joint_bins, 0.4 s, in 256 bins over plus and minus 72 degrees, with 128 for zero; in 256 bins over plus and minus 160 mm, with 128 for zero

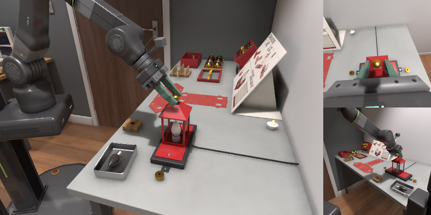R joints 26 38 85 1 14 -1, 620 -339 177, 62 -29 -73, -43 -90 0, 43. Torso joints 430. Base. Camera 520 -906 451, 9 88 -47, 99 -12 -4

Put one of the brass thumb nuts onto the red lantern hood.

125 121 134 116 134 133 100 128 128 128 128
